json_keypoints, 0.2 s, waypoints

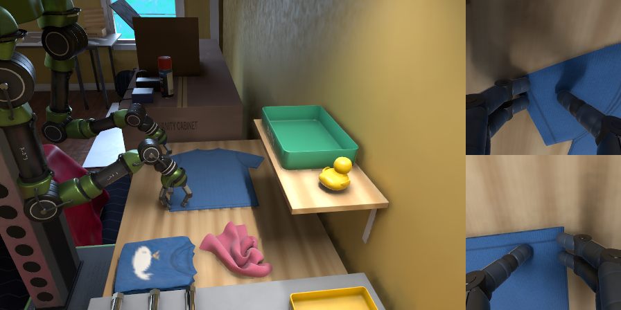R 451 -120 18, 0 0 -100, -100 3 0, 29, tips 0 -24 145, 12 23 147, -12 23 147. L 366 190 18, 0 0 -100, 100 9 0, 30, tips 0 24 145, 12 -23 146, -12 -23 146. Base. Camera 528 -1041 776, 12 85 -51, 99 -12 2
{"right": {"points": [450.9, -119.3, 138.0, 475.4, -120.4, 18.0, 426.2, -118.9, 18.0], "thumb": [0.0, -23.6, 145.2], "index": [11.5, 22.7, 146.7], "middle": [-11.5, 22.7, 146.7]}, "left": {"points": [365.7, 189.7, 138.0, 390.7, 192.3, 18.0, 340.9, 187.9, 18.0], "thumb": [0.0, 24.2, 145.2], "index": [11.5, -22.9, 146.4], "middle": [-11.5, -22.8, 146.2]}, "base": [0.0, 0.0, 0.000]}

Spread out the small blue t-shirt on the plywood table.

{"right": {"points": [450.6, -119.2, 134.6, 475.2, -120.3, 14.5, 425.4, -118.8, 14.6], "thumb": [0.0, -24.5, 145.9], "index": [11.5, 23.1, 147.0], "middle": [-11.5, 23.1, 147.0]}, "left": {"points": [366.5, 189.7, 134.6, 391.4, 192.3, 14.6, 341.2, 187.9, 14.6], "thumb": [0.0, 24.5, 145.7], "index": [11.5, -23.2, 146.5], "middle": [-11.5, -23.2, 146.5]}, "base": [0.1, 0.0, 0.000]}
